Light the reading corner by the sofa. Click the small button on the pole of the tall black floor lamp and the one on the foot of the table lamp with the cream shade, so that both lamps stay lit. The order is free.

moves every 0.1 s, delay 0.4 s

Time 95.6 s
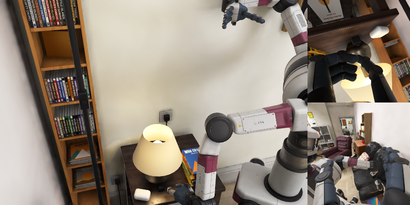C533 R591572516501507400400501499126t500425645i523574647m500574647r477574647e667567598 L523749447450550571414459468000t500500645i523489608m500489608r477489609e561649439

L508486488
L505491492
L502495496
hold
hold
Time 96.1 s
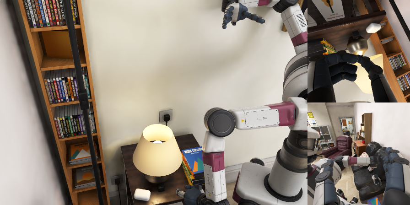C533 R591571516501507400400501499126t500425645i523574647m500574647r477574647e667567598 L531737436450550571414459468000t500500645i523489608m500489608r477489609e559638434

hold
Lt500504501i500499504m500499504r500499503
Lt500522506i500490521m500491521r500490520
Lt500545507i500467537m500467537r500466537
Lt500563502i500450534m500450534r500450534
Lt500555497i500447518m500447518r500447518
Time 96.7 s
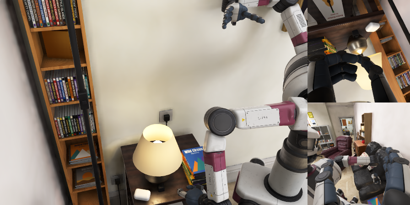C533 R591572516501507400400501499126t500425645i523574647m500574647r477574647e667568598 L532735434450550571414459469000t500500645i523489608m500489608r477489609e559637433

Lt500539493
Lt500522493
Lt500512495i500495499m500495499r500494499
hold
hold
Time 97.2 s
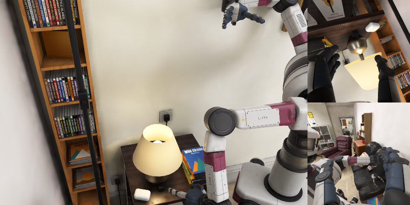C533 R591572516501507400400501499126t500425645i523574647m500574647r477574647e667567598 L532735434450550571414459469106t500559651i523435648m500436648r477436648e559637433

hold
hold
hold
hold
hold
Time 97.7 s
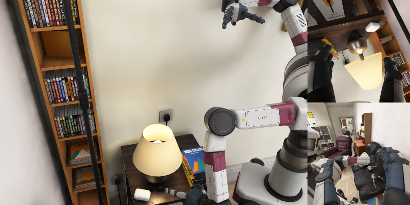C533 R591572516501507400400501499126t500425645i523574647m500574647r477574647e667568598 L532735434450550571414459469126t500575645i523426647m500426647r477425647e559637433

hold
hold
hold
hold
hold
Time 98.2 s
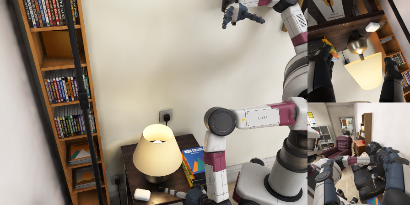C533 R591572516501507400400501499126t500425645i523574647m500574647r477574647e667568598 L532735434450550571414459469126t500576645i523426647m500426647r477425647e559637433

hold
hold
hold
hold
hold
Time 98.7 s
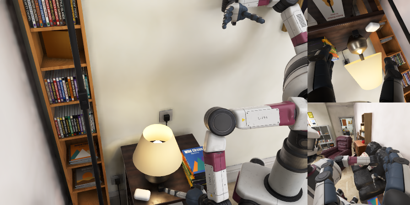C533 R591572516501507400400501499126t500425645i523574647m500574647r477574647e667568598 L532735434450550571414459469126t500576645i523426647m500426647r477425647e559637433

done
